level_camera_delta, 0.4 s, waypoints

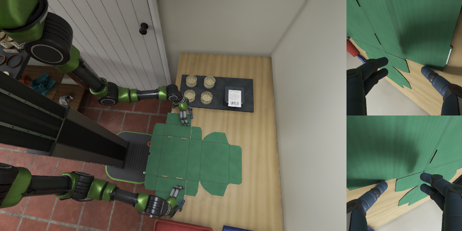R -43 1047 -84, 48 78 41, -11 -41 91, 60, tips 0 -40 146, 12 37 146, -12 37 146. L 12 1042 356, 28 68 -68, 40 56 73, 61, tips 0 40 145, 12 -37 147, -12 -37 147. Base. Camera 1881, -8 93 35, 100 9 0

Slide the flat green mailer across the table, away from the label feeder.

R455503512501504502501t500500499i500501500m500501500 L465503510499503501502t500502500i500500500m500500500 B500500500
